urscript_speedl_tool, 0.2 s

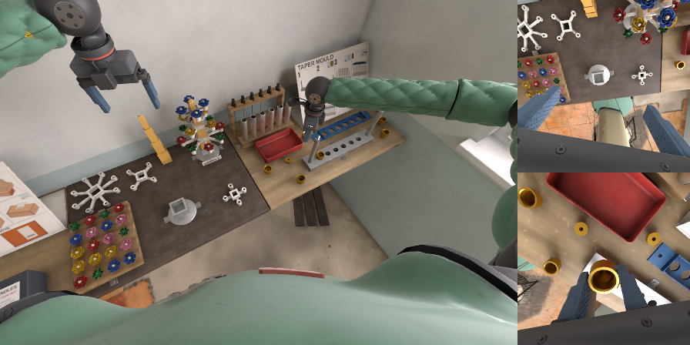R 193 677 592, 0 100 0, 23 0 97, 35. L -311 375 422, 0 100 0, 99 0 12, 110. Base. Camera 839, 0 85 52, 100 0 0

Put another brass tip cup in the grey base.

speedl(in_tool([-0.131, 0.137, -0.025, 0.02, 0.00, -0.08]), a=5) # right
rq_move(254) # right
speedl(in_tool([0.000, 0.000, 0.000, 0.00, 0.00, 0.00]), a=5) # left
rq_move(0) # left
set_base([0.000, 0.000, 0.00])
